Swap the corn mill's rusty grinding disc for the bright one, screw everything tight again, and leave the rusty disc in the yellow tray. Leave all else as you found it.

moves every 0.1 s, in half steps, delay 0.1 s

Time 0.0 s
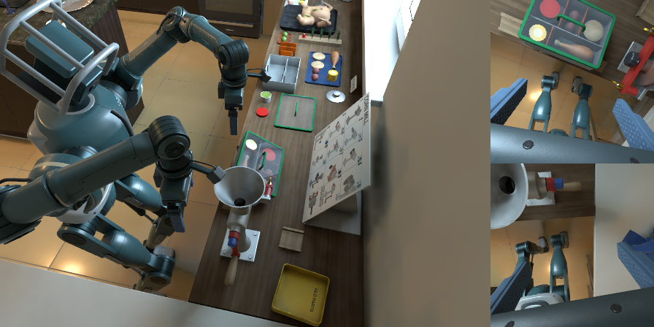C550 R470668358499600500496500400110e403629329 L496680442500600501496501400110e453637503

hold
L502498517502492495500
L506496545505478488500
L508492566507468483500
L509492572507466480500
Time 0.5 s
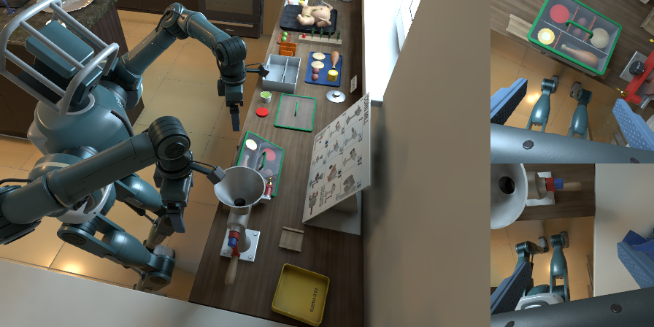C550 R470668358499600500496500400110e403629329 L497679448506600503506503400110e452636506

L509492572509466479500
L509494572510466481500e467480540
L509492570508466482500e467482536
L509492570508468482500e469486535
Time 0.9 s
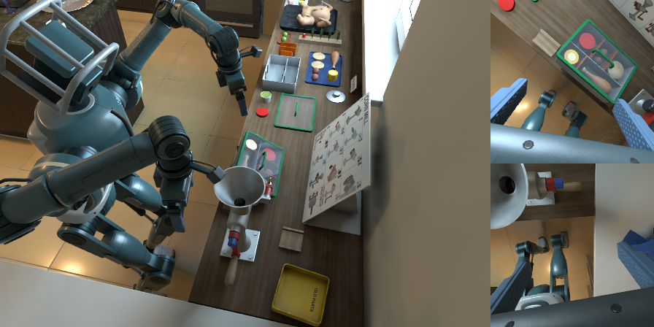C550 R470668358499600500496500400110e403629329 L499678463518598512531506405110e446632516

L509492572508468482500e471488534
L509492572508466482500
L507492571509466479500
L507492571509466479500
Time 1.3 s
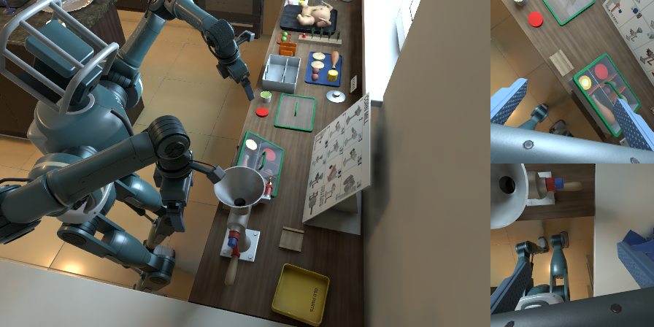C550 R470668358499600500496500400110e403629329 L501676478527593523553505416110e440630523

L507490571508466482500
L508490573508466482500
L504494554506476485500
L501498527503488494500e487494505
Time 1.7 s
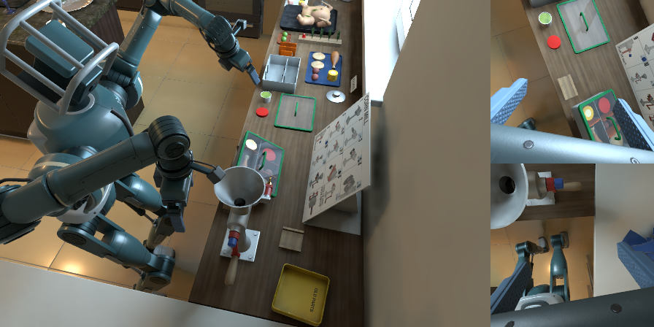C550 R470668358499600500496500400110e403629329 L503674493533587535572500431110e435629529

Le495494496
hold
hold
hold
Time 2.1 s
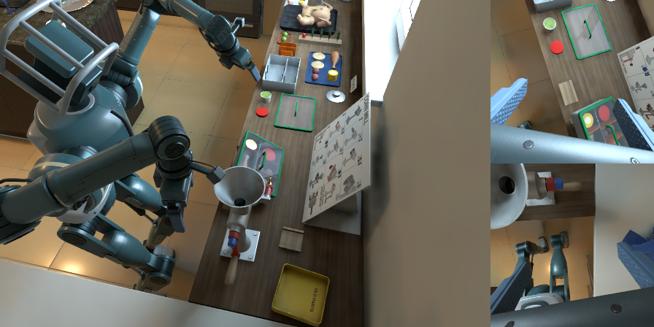C550 R470668358499600500496500400110e403629329 L502674494533587537574500433110e433628530

hold
L502502495499502498500
L505512484495504498500
L510524467491506500500e521516500
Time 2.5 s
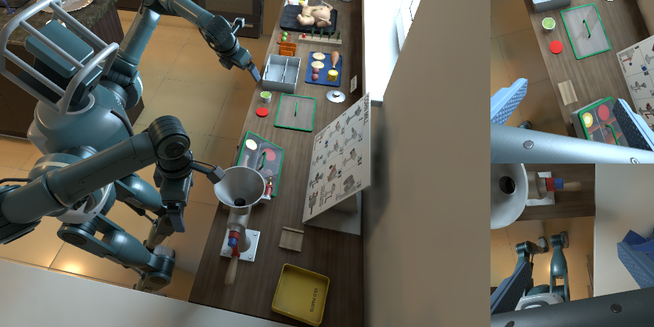C550 R470668358499600500496500400110e403629329 L503674493534587536573499432110e433628530

L515536451484508500500e532528501
L516546437479510500500e539536504
L514554424472510499500e542544507
L510558413466510500500e547552507
